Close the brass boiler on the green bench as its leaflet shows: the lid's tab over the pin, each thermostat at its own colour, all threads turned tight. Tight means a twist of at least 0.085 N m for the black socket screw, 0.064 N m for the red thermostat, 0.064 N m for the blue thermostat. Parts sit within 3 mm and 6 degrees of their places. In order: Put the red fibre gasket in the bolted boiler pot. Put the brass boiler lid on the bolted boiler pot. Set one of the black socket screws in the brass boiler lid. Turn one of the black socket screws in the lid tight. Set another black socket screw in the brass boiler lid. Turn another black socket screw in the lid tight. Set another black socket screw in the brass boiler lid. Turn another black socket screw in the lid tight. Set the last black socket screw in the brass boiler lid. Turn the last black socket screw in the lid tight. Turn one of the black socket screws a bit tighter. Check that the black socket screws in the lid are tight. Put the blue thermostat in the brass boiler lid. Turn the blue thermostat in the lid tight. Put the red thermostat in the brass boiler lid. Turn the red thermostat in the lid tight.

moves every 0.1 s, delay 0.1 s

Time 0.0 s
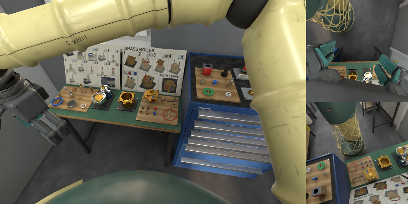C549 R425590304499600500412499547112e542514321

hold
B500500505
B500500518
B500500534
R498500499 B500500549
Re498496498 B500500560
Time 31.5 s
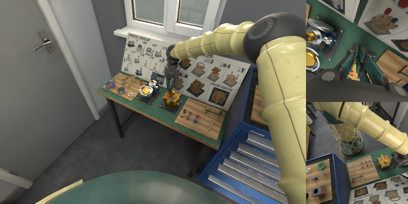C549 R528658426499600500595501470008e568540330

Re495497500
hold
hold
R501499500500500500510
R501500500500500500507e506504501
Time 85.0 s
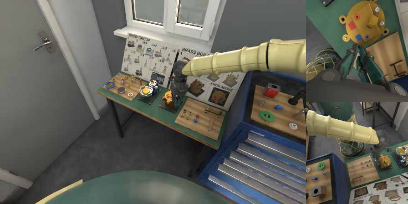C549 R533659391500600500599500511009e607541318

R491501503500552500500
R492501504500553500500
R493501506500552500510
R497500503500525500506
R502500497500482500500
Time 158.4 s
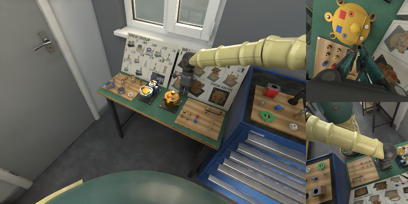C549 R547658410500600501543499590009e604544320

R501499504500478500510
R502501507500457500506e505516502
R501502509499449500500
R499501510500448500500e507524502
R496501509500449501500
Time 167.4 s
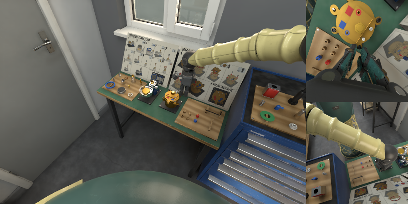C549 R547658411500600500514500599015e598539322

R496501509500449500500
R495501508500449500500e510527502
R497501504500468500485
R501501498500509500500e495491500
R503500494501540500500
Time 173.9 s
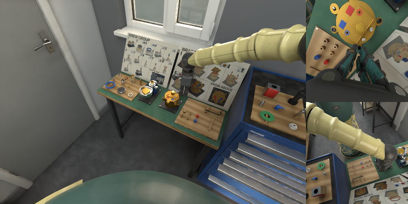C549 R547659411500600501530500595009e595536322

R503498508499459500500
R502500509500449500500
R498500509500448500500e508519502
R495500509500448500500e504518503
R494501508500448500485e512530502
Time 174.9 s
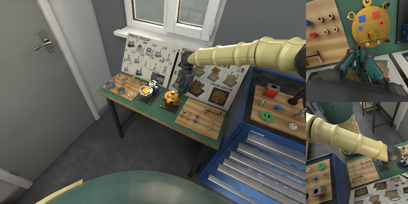C549 R547659414499600500460500592008e602546322

R501501491500553499500e487478499
R499501491499552499500e484478499
R499501494499536499500
R500501497499515499500
hold
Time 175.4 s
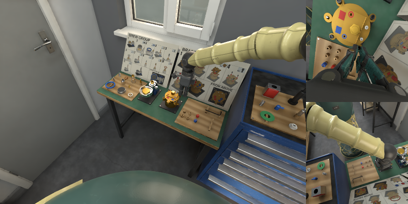C549 R547659410500600501545500589008e595535322

hold
R502501503500479500510e513515500
R503500508500457500507
R503500510499450500500
R499499509500449500500e507519503
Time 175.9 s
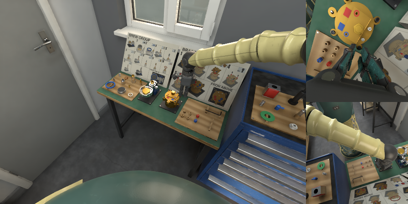C549 R547659411500600500519500598018e599540321

R496500509500449500500e504518503
R495500508500449500500e503518503
R497502506500458500485e504517502
R500501500500496500500e501500499
R502501495501533500500e496486499
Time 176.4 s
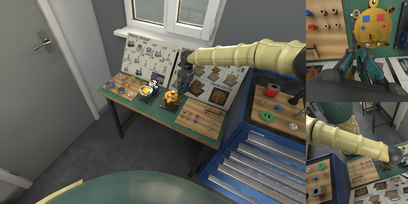C549 R546659416500600499434500575009e602551323

R503501492501549499500
R502501491500552499500
R500501491499552500500
R498501491499552500500e487479499
R497501494500539500510e491487500
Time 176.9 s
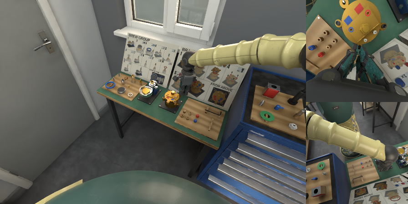C549 R547659412500600500507500600008e600542322

R499500501500500500507e504505500
R501500507499465500500
R502500509499452500500
R499500509500449500500
R496499509500449500500
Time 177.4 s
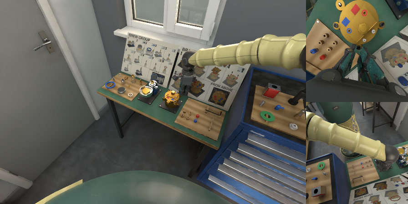C549 R547659412500600500496500600015e602545321

R495501508500448500500e508527502
R497502505500465500485e503515502
R501501499500505500500e491484500
R503499494501537500500e487471500
R503498492501550499500e491475498
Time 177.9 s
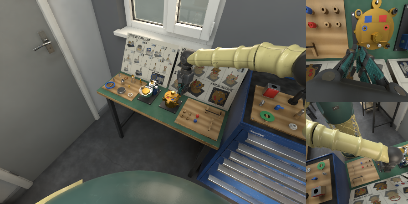C549 R546660415500600499440500580009e602551323

R502499491500553500500e492478498
R500499491500553500500e490478498
R498498491499552500500e487479499
R498498495499532500510e496492499
R499498502500492500506e508508499
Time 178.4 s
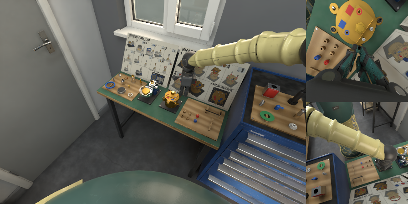C549 R547659411500600500531500595009e598539322

R502498507500461500500
R501499509499450500500
R499500509499449500500
R496501509500449500500
R494501508500448501500e513532500
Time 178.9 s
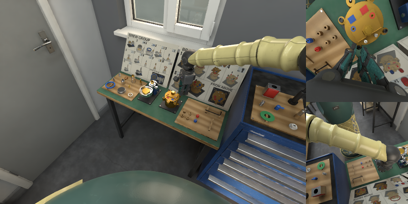C549 R547659414500600500473500596015e602547322

R497501504500471500485
R503502498500513500500e490482501
R504500493501542500500e482461500
R502500492501551499500e486470499
R501500491500553499500e489477498
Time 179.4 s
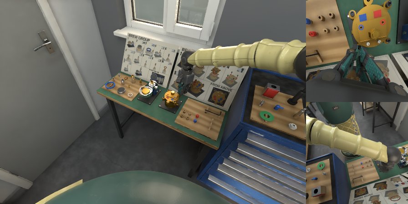C548 R547659415499600500458500591008e602547323

R499500491499553500500e488478498
R497500491499553500510
R498500497500523500507e498496500
R500500504500481500500
R503500508499456500500
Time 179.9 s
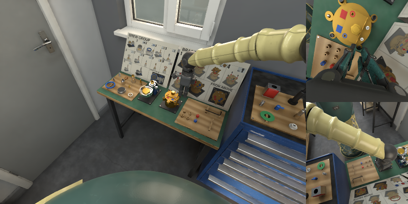C549 R547659411500600500536500593018e598538322

R500498509500450500500
R497499509500449500500
R496500508500449500500
R495502507500451500485e514536501
R498502502500483500500e505514501
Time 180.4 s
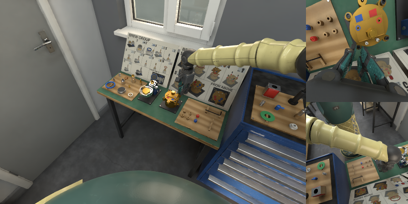C549 R547659415500600500450500587015e603550322

R503502496500524500500e486474501
R504501494501547499500e481462500
R503501492501552499500e487470498
R502501491500553500500e488475498
R500501491500554500500
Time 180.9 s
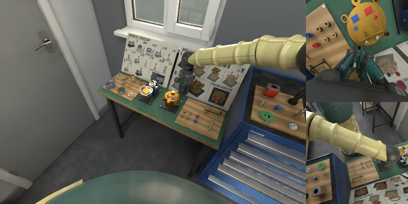C549 R547659413500600500482500598008e600544322

R498501492499547499510
R499500499499511499507e501502500
R501499506499472499500
R501499509500453500500
R500500510500449501500e509520502
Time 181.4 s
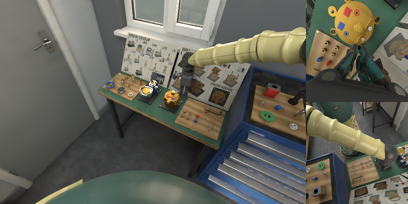C549 R547659411500600500519500598008e599540321

R498500510500449501500
R495501508500449500500e511529502
R496501506501459500485e516534500
R499501500501496500500e498499501
R503501496501533500500e482466501
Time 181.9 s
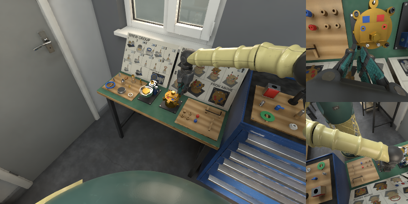C549 R546659415500600499434501575009e605555322

R504501493500549499500e483465499
R503501492500552499500e487473498
R501501491500553499500e488476497
R499501491500554499500e485478499
R499501494499539499510e492488499
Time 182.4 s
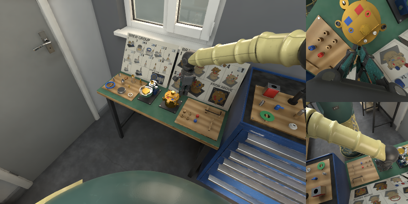C549 R547659412499600500507500600009e598540322

R500500501499498500506e505506500
R502500507500464500500
R501499509500451500500
R499499510500448500500
R497501509500448500500
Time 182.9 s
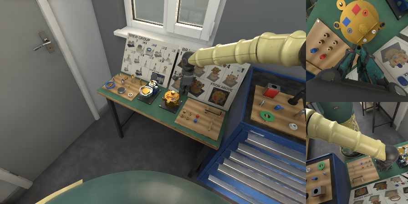C549 R547659413500600500494500600015e600543322

R495502508500449500500e513532501
R496501505500468500485e511524499
R501501498500509500500e491486501
R503500495501540500500e481463500
R503500492501552499500e484467499
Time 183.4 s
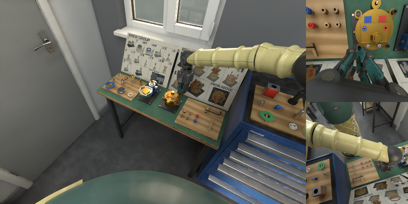C549 R546659415500600499441500581009e602551323

R502500491500554499500e488475498
R501500491500555500500e486476499
R499500491499554500500e483477499
R498500494499539499500e486485500
R499500498499517499500
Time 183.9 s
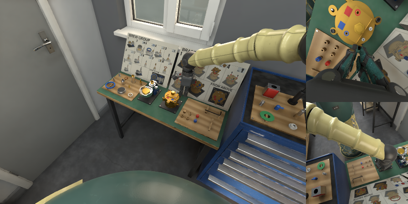C549 R547659411499600500534500594009e595536322

R500500500500504500500
hold
hold
R501499504500478500510e513514500
R502498508500455500506e519523500
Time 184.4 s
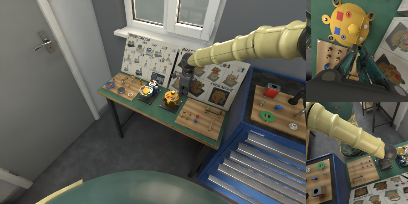C549 R547659410500600500548500588009e594535322

R501499510500447501500e515523501
R499500509500448500500
R497500509500449500500
R495501508500449500500e514531501
R497501506500462500485e515532500
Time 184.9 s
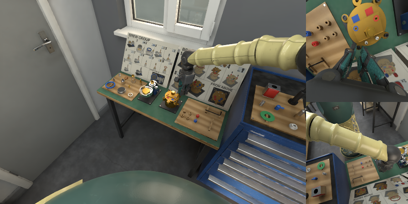C549 R547659414500600500460500592015e601547322

R501502499500501500500e495492500
R503500495501537500500e481463500
R503500492501553499500e483464498
R502500491500555499500e487474498
R501501491499555500500e485477499
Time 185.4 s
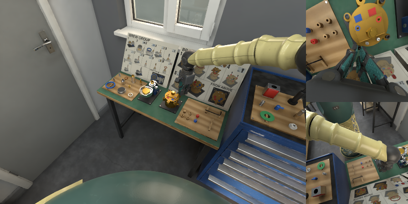C549 R547659414500600500473499596009e600543322

R499501491499554500510
R499500496499526499506e497495499
R501499503500483499500e510512500
R503499508500456500500
R501499509500448500500e511521502
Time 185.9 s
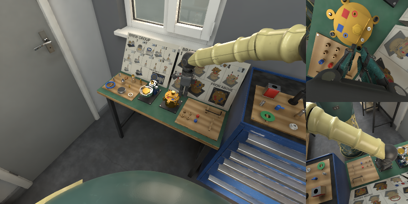C549 R547659411500600500525500597015e597538321

R497500509500448500500e506519503
R495500509500449500500e504519504
R495501507500452500485e505520503
R499501502500484500500e501506501
R503501496500524500500
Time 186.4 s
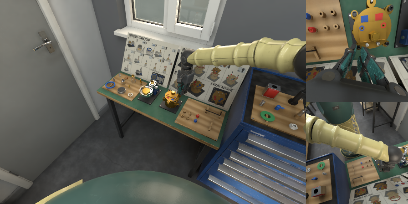C549 R546659416500600500435500576015e602549323

R503500493500546499500
R503500492500552499500e492480498
R501500491500553500500e489477498
R499500491500553500500
R498500492500546499510
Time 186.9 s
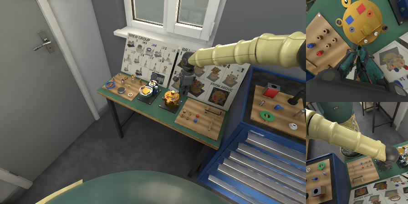C549 R547659412499600500503500600009e599541322

R499499499500509499506e502501500
R501499505499471500500
R503500509499452500500
R500500509500448500500e508518501
R497499509500449500500e504516502
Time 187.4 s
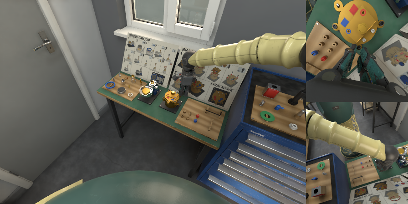C549 R547659412500600500500500600015e600544322

R494500508500449500500e510528502
R496501506500458500485e516535500
R500502500500496500500e499501501
R503501495500533500500e482467501
R503500492500549499500e482464499
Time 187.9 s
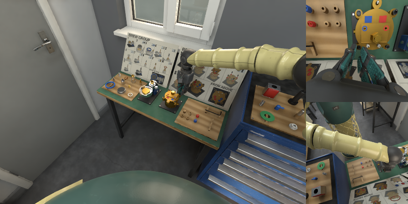C549 R545659415500600500438500578015e603553322

R503500491500551499500e489475498
R503500491500552500500e491480498
R500499490500553500500e488479498
R499499494500537500506e494487498
R500499501500496500500e507506499
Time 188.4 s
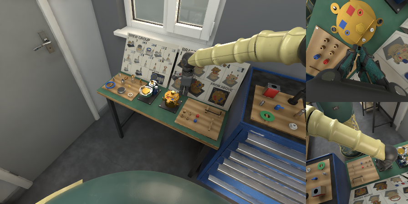C549 R547659411500600500528500596009e596538322

R502498507500463500500e513517500
R501499509499450500500
R498499509499449500500
R496501508500449500500
R495501508500448500500e514534501
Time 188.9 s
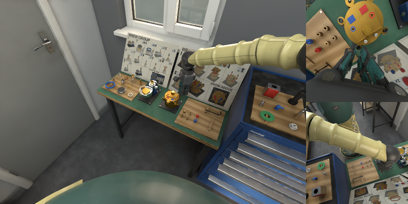C549 R547659414500600500475500597015e601546322

R496501505500468500485
R501502498500509500500e491485501
R503500494501540500500e482463500
R503499492501551499500e485469499
R502499491500552500500e488476499
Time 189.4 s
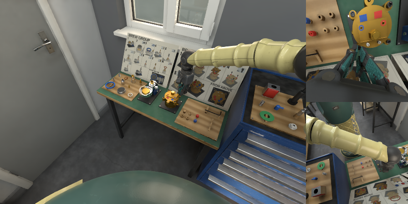C548 R547660415500600500457500590009e601547323

R500499491499553500500e486477499
R498500491499554500510e484478499
R498499496500526499507e497494499
R500498503500482500500e511512500
R502499508499456500500
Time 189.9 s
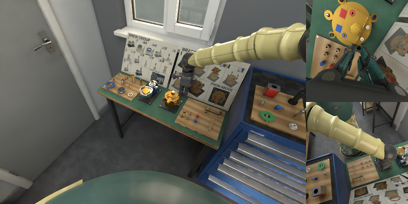C549 R547659410500600500537500593018e596537322

R501500509500449500500
R497500509500448500500
R496500509500448500500
R495501507500452500485e515536501
R498501502500485500500e505512500
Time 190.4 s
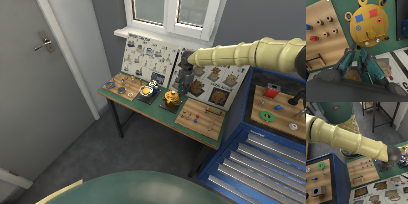C549 R546659415500600500449500586016e602549322

R502502497501526500500e484472501
R503501493501549499500e480462500
R503502491500555499500e485470498
R501502491500555500500e487476498
R499502490500555500500e485478499
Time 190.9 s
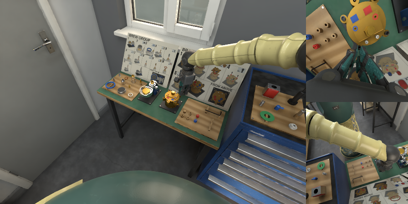C549 R547659413500600500485500599008e599542322

R498501493499542499510e490488500
R500501500499501499507
R502500507499464500500
R502499509500450500500
R499499509500448500500e509520502
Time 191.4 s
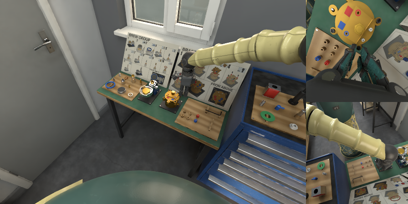C549 R547659411500600500513500599015e598540322

R496500509500448500500e506520503
R494501508500449500500e514532501
R497501504500469500485e513527500
R502502498500510500500e491486501
R504500493500542500500e480462500
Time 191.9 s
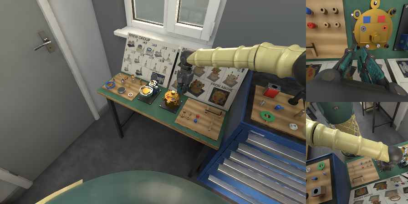C549 R545659416500600500434500575015e604554322

R503500492500553499500e483468499
R502500491500554500500e487475498
R500500490500554500500
R498500491500554499500
R497500494499537499500
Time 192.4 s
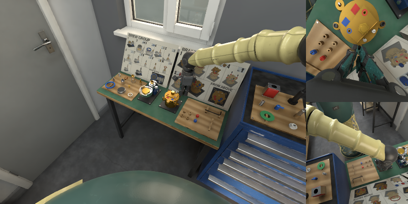C549 R547659411499600501517500599008e596538322

R498500498499515500500
hold
hold
R501500504500478500510
R502499508500456500507
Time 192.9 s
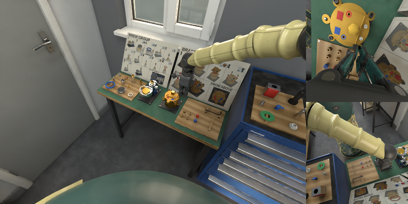C549 R547659410500600500548500588008e593534322

R501499510500448501500
R499499510500448501500
R497499510501448501500e509520502
R495500509501448501500e510524502
R495501506501461500486e512526501
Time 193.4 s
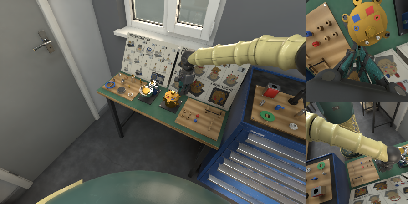C549 R547659414500600499461501592014e600546322

R500502500501500500500e499498500
R503501496501535500500e490477499
R503501493500550500500e491477498
R502501492500552500500e492480498
R501501491500552499500e489479498
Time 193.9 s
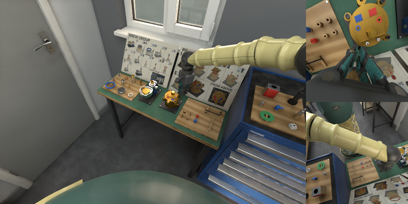C549 R547659414500600500471500596008e601545323

R499501491500554499500e485477499
R498501494499535499510e494490499
R500500501499494500507
R503500507499462500500
R502499510500450500500
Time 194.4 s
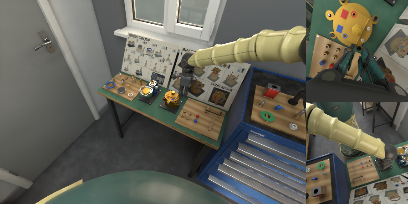C549 R547659411500600500529500596018e598539322

R498499509500448500500e507519502
R496500509500448500500
R494501508500448500500e514535501
R497501505500467500485e519539499
R501502500500500500500e511519498
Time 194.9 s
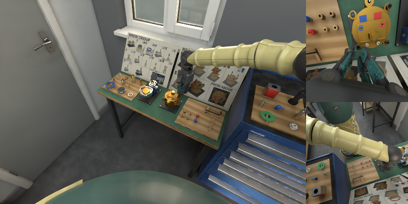C549 R546659416500600500438500578015e604553322

R502501499501519500500
R502501498501520500500
R501501499501514500500
R500501499500510500500
R500501500500507500500
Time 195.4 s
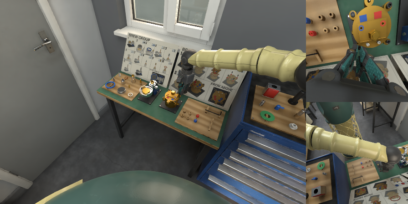C549 R547659415500600500449500586008e607556322

R500501500500505499500
hold
hold
R500500500500500500500
hold
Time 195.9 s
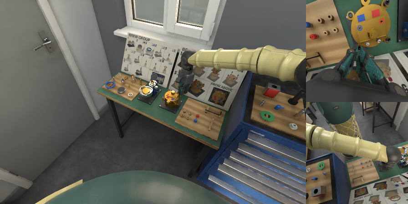C549 R547659415500600500454500589008e607556322

hold
hold
R500500500500501500510
R500500500500501500507
hold
R499500500500500500500
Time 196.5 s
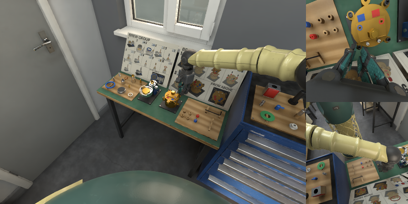C549 R547659414500600500454500589015e607556321

R499499500
R499494500500501500500
R499486500501502500500
R495480502501507500500
R490478504500513500500
R485484507500520500500
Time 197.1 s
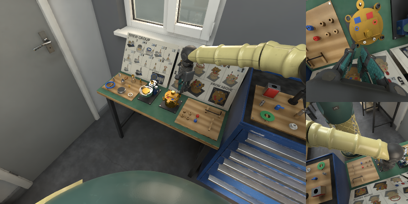C549 R545653415500600500461500592015e607553321

R483492508500527500500
R481497508500531500500
R480499508500531500500
R479500508500531500500
R479500509500531500500
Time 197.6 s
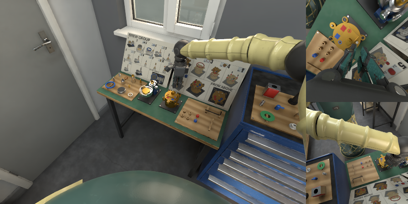C549 R535649419500600500513500599015e597549325

R480499509500531500500e475494507
R480500509500531500500e475496507
R481503508501530500500
R483507507501526500500
R489513504500516500500
